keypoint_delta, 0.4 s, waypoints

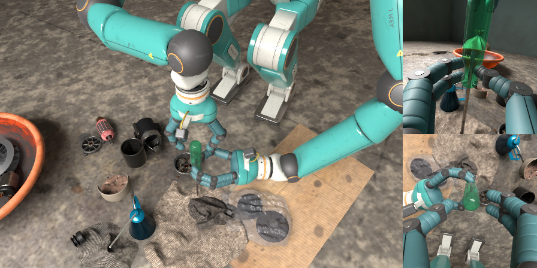R -32 530 404, -1 100 0, -97 -1 22, 46, tips 0 -32 145, 12 31 146, -12 31 146. L -36 624 404, -99 -12 -4, -3 -6 100, 11, tips 0 14 144, 12 -13 145, -12 -14 145. Camera 846, -3 78 63, 100 4 0

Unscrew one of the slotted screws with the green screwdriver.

R501548500502500498493499500t500500500i500500500m500500500 L500500500500500489500499511t500476488i500518492m500525487
